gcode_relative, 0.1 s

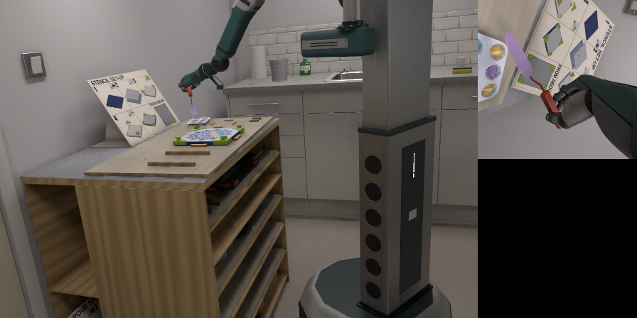R 805 232 1020, 84 -32 -44, 35 94 -2, 13, tips 16 32 125, 24 61 125, 6 59 125. Base. Camera -869 1216 1227, 77 -57 -28, -61 -79 -9

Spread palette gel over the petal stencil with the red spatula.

G91 G1 X-20.0 Y11.6 Z-2.2 A0.5 B1.8 C0.7 S0.0
